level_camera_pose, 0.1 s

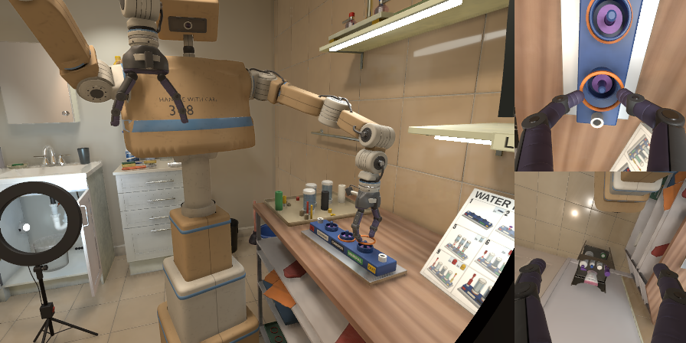R -237 14 632, 0 100 0, 86 0 52, 126, tips 0 -74 146, 0 74 147. L 328 388 795, 0 100 1, 86 0 51, 38, tips 0 28 146, 0 -27 146. Base. Camera 1286, 0 22 98, 100 2 0
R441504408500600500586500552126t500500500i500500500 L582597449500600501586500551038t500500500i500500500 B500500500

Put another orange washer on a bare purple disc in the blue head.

L582600449500600500586500551023t500491498i500514496
